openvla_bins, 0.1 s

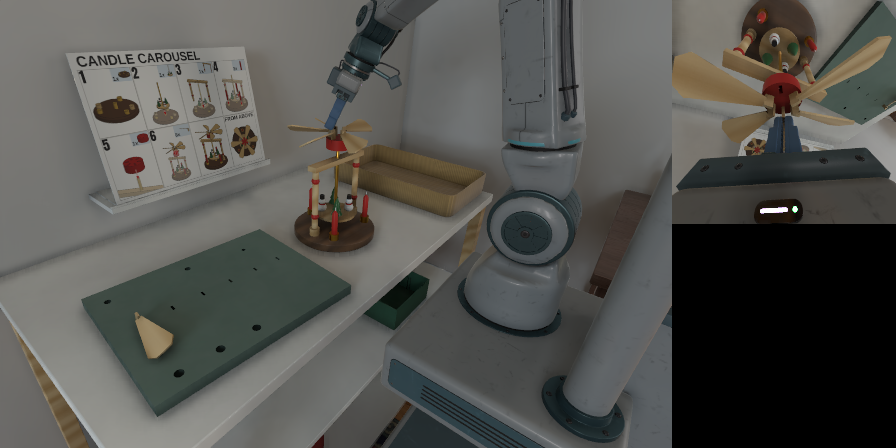R -12 -230 889, -43 77 48, -15 46 -87, 3. Base. Camera 504, 4 -88 -48

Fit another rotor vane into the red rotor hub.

128 128 128 128 128 128 30 128 128 128
